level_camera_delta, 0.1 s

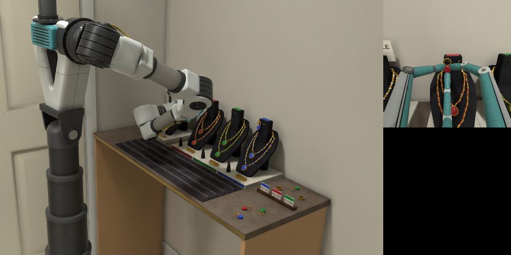R 68 528 1860, 80 0 60, 51 51 -69, 12, tips 0 -12 199, 11 7 199, -11 7 199. Base. Camera 722, 1 32 95, 100 -4 0

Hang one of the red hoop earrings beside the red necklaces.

R502500501499499498488t500507498i492495497m510495496
